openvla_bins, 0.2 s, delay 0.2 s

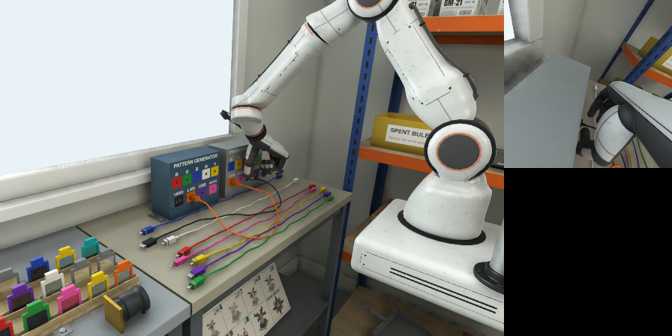R 23 35 1139, -19 88 43, 75 -16 65, 16, tips 25 40 156, 24 91 157, 9 62 100, -14 59 89, -31 57 81. Base. Camera 427, 6 -95 -30

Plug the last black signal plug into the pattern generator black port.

123 132 101 130 104 119 24 128 129 128 128 128 128 128 128 129 128 127 129 128 128 129 128 128 128
